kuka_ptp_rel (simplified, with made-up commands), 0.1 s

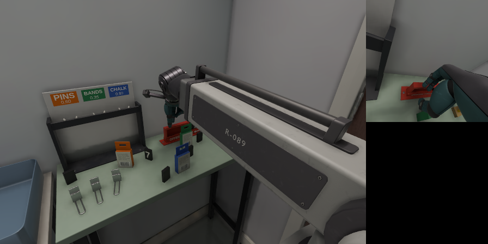R joints 1 96 23 -21 -62 39, 663 -53 114, 7 3 -100, 82 -58 4, 26, tips 15 27 122, 24 68 123, 7 68 123, -8 32 78, -18 32 70. Torso joints 572. Base. Camera 84 252 424, 76 -48 -43, -54 -84 -1

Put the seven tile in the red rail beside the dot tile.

PTP_REL {A1 -3.35, A2 -0.27, A3 1.9, A4 -3.15, A5 -3.65, A6 6.89}
GRIP(26.2)
SET_little({little_x 0.4, little_y 0.1, little_z 1.0})
